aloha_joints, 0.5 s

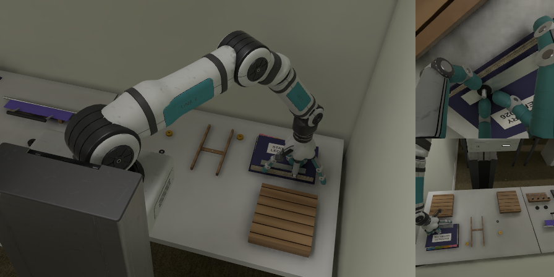R joints 38 74 67 0 38 -39, 563 -386 36, 0 0 -100, 100 2 0, 24, tips 0 -20 132, 96 -31 142, 11 16 132, -12 16 132, -96 -31 141. Torso joints 836. Base. Camera -487 -351 1135, 70 18 -69, 27 -96 2
[0.657, 1.296, 1.174, 0.004, 0.669, -0.676, 0.15, 0.000, -0.020, 0.132, 0.096, -0.031, 0.142, 0.011, 0.016, 0.132, -0.012, 0.016, 0.132, -0.096, -0.031, 0.141, 0.836, 0.000, 0.000, 0.000]

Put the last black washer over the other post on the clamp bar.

[0.655, 1.255, 1.211, 0.004, 0.675, -0.679, 0.19, 0.000, -0.024, 0.132, 0.112, -0.036, 0.130, 0.014, 0.019, 0.132, -0.014, 0.019, 0.132, -0.112, -0.036, 0.129, 0.836, 0.000, 0.000, 0.000]
